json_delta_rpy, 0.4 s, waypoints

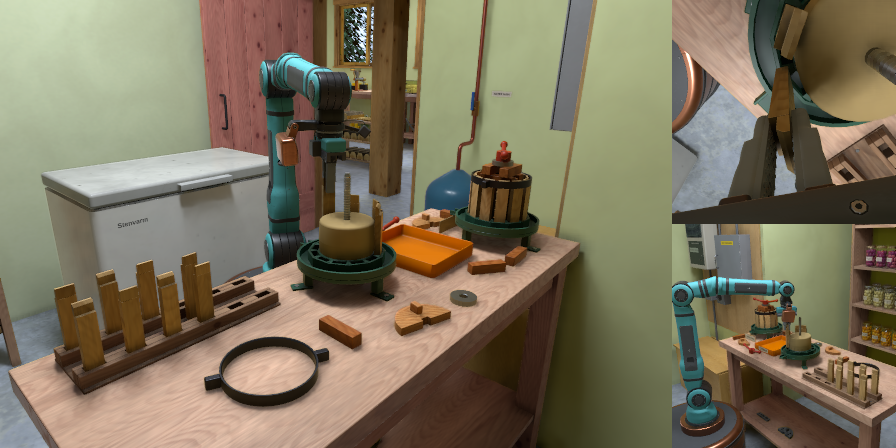R 553 194 220, 0 -1 -100, 93 36 -1, 13. Base. Camera 1661 273 500, -95 -5 -32, -6 100 0

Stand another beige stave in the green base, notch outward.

{"arm": {"position": {"x": -2.2, "y": 22.3, "z": -6.9}, "rotation": {"roll": 0.6, "pitch": 0.1, "yaw": -1.1}, "grip": 0.00}}
